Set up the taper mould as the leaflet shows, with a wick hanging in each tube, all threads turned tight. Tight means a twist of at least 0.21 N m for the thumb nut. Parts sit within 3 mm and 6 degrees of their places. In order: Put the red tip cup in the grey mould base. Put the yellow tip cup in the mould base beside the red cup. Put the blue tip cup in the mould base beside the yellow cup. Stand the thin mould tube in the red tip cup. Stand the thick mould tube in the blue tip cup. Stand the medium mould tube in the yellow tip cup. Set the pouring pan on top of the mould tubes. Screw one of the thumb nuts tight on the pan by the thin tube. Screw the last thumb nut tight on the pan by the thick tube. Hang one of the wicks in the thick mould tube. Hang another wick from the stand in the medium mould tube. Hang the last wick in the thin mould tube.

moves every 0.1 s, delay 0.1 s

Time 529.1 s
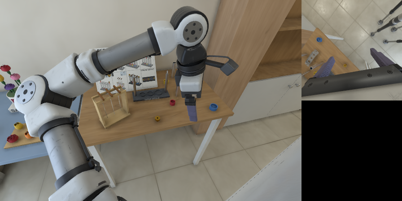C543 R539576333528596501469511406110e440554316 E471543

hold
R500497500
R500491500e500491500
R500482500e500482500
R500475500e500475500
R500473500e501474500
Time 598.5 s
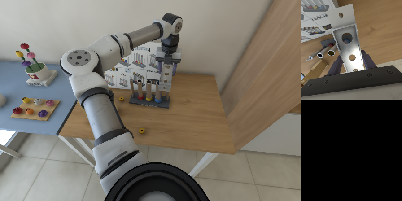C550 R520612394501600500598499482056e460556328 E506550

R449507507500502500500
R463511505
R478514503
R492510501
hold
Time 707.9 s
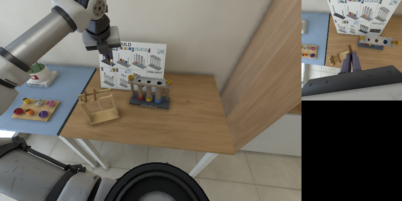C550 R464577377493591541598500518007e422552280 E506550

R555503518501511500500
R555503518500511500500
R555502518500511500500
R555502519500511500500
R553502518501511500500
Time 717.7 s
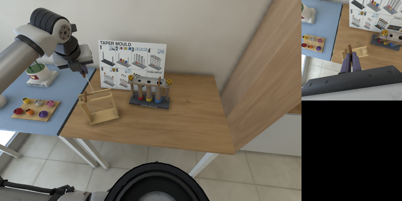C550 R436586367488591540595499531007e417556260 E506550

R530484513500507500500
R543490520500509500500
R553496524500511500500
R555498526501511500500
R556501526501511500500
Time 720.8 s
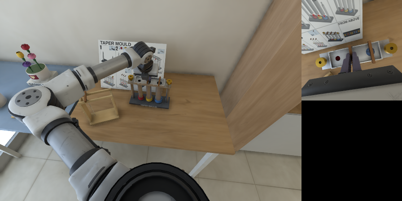C550 R500625397508591541599499483007e433569306 E506550

R502503500
R503502500
R503502500
R501501500
R499501500
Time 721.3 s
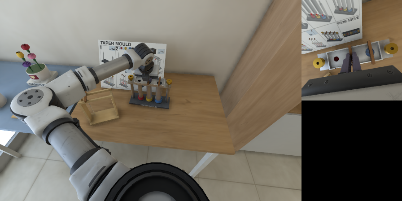C550 R501626397508591541599499483007e434570307 E506550

R498502500
R498502500
R499502500
R501502500
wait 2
R501502500500500500515
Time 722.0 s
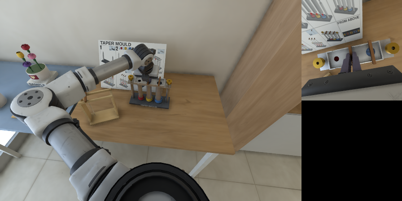C550 R500626397508591541599499483007e433570307 E506550

hold
hold
hold
hold
hold
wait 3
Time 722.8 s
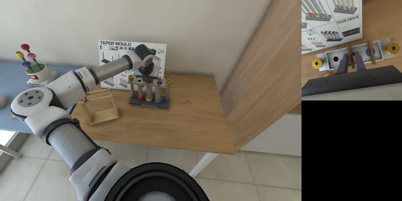C550 R500627397508591541599499483022e433571307 E506550

R500490500
R498481499
R491475496500498500500
R481476492500495500500
R466480486500493500500
R455486481500492500503
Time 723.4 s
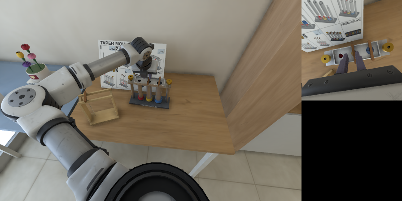C550 R497618395506591541599499486022e432566304 E506550

R448491478500491500500
R448493477500490500500
R448495477500490500500
R447496477500490501500
R447496477500490501500
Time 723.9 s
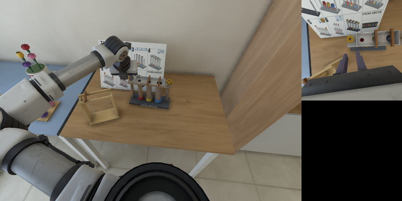C550 R472613384500591542600499502025e422564284 E506550

R447496478500490500500
R447496478500490500500
R447496478500490500500
R448495477500490501500
R449495477500490500500
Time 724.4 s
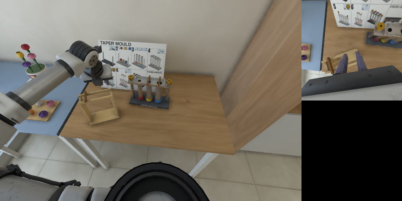C550 R446611373492590542598499519025e416563264 E506550

R455496480500493500500
R464498484500496500500
R479499491
hold
hold
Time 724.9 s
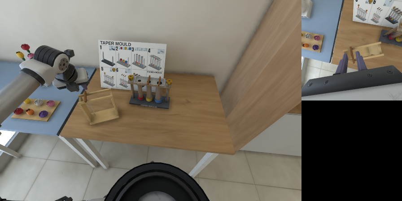C550 R426610364488590541595499530025e415564251 E506550

hold
R500500500
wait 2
R500509500499499500500
R500518500
R500526500
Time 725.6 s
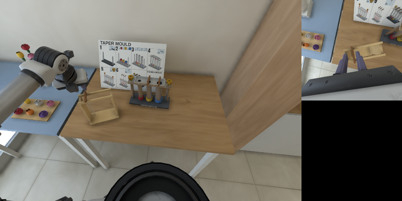C550 R425612364487591540595500530025e415564251 E506550

R501527500
R500525500
R500518500
R500510500
hold
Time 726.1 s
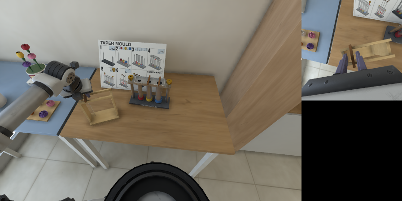C550 R425623364487591540595500530025e415570251 E506550

hold
R500500500
hold
R500500500499500501482
hold
R500500500500500500500
hold
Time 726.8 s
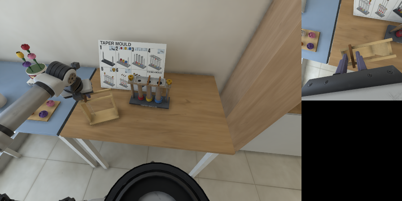C550 R425623364487591539595501530019e415570252 E506550

hold
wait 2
R500500500500500500497
hold
hold
R500489500
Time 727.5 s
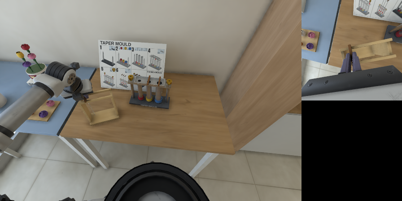C550 R425623364487591540595500530007e415570251 E506550

R500476500
R500459500
R500449500
R500442500
R500441500
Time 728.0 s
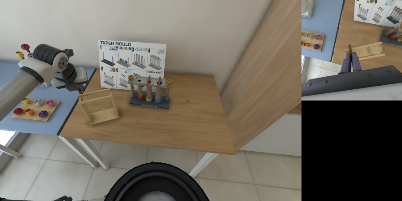C550 R425606364487591540595500531007e416563251 E506550

R500444500
R501449501
R506461504500502500500
R514473508500503500500
R528484516500506500500
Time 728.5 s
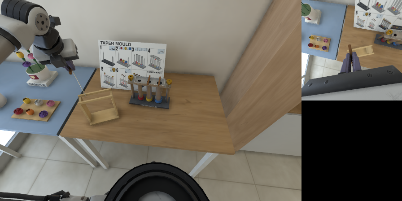C550 R427581365488591540596500529007e418550254 E506550

R542490523500509500500
R551495528500511500500
R554498529500512500500
R554500530501512500500
R554501530501512500500
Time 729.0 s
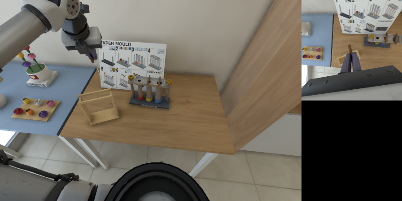C550 R449577377494591541599500513007e421546268 E506550

R554501529500512500500
R554501529500512500500e515502543
R553501530501511499500
R550503530501510499500
R542507526500509500500
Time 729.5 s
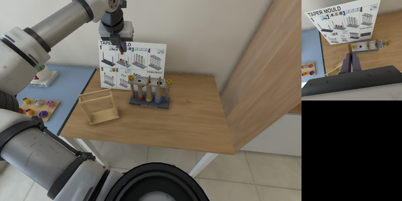C550 R476578392503591542600500493007e428546289 E506550

R532512519500508500500
R517522511
R505533504
R500545500
R500555500
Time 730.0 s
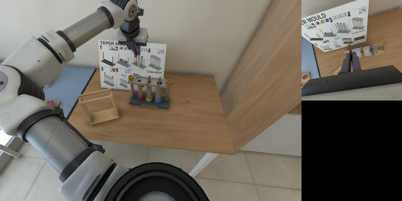C550 R487592399507591542599500484007e433552301 E506550

R500560500
R500559500
R499552499
R500542499
R500525500
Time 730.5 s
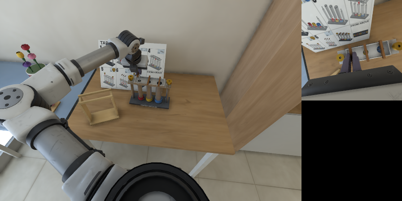C550 R487617399507591542599500484007e430562301 E506550

hold
hold
hold
hold
hold
R499506500500501500500
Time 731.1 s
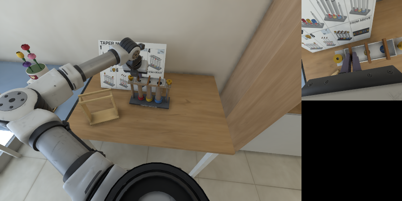C550 R487621399507591542599500484007e430565301 E506550

R498512500
R498513499
R499509500
R501504500
R502502500
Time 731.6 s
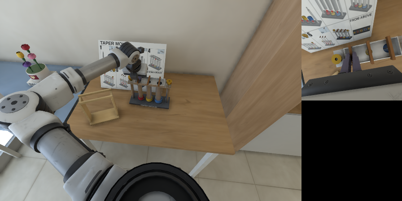C550 R487626399507591542599500483007e429568301 E506550

R503502499
R503503499
R501504500
R499502501
R498501501
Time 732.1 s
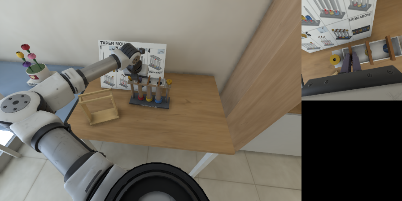C550 R488627399507591542599500483007e430568301 E506550

R498501500
R499502500
R501503500
hold
hold
R501503500500500500515
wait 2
